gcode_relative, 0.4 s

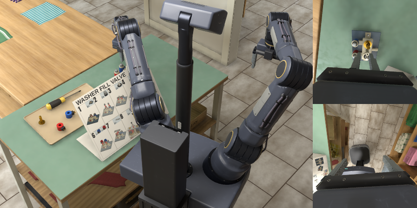R 419 -152 364, 0 0 -100, 0 -100 0, 110. L 460 594 115, 0 0 -100, 9 -100 0, 24. Base. Camera -909 -440 1383, 62 39 -68, 51 -86 -2

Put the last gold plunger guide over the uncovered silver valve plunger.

T1 G91 G1 X-0.3 Y0.1 Z0.1
T2 G91 G1 X-86.7 Y27.5 Z-1.3 A0.3 B-0.1 C6.0 S24.4
